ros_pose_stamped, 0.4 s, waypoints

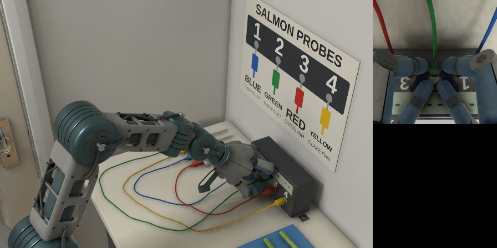R 751 -93 939, 72 -6 -69, 55 66 51, 26, tips 0 -26 156, 27 0 156, 0 18 153, -18 0 153. Camera 69 -826 1826, 43 68 -59, 85 -53 0
pose: {position: {x: 0.7515, y: -0.0931, z: 0.9394}, orientation: {x: 0.387, y: 0.835, z: 0.137, w: 0.366}}
gripper: {position: 0.0255}
thumb: {thumb_x: 0.0000, thumb_y: -0.0264, thumb_z: 0.1559}
index: {index_x: 0.0272, index_y: 0.0000, index_z: 0.1564}
middle: {middle_x: 0.0000, middle_y: 0.0182, middle_z: 0.1531}
ring: {ring_x: -0.0178, ring_y: 0.0000, ring_z: 0.1530}

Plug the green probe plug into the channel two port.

pose: {position: {x: 0.7171, y: -0.0905, z: 0.9532}, orientation: {x: 0.387, y: 0.834, z: 0.138, w: 0.369}}
gripper: {position: 0.0691}
thumb: {thumb_x: 0.0000, thumb_y: -0.0390, thumb_z: 0.1573}
index: {index_x: 0.0391, index_y: 0.0000, index_z: 0.1576}
middle: {middle_x: 0.0000, middle_y: 0.0465, middle_z: 0.1578}
ring: {ring_x: -0.0473, ring_y: 0.0000, ring_z: 0.1578}
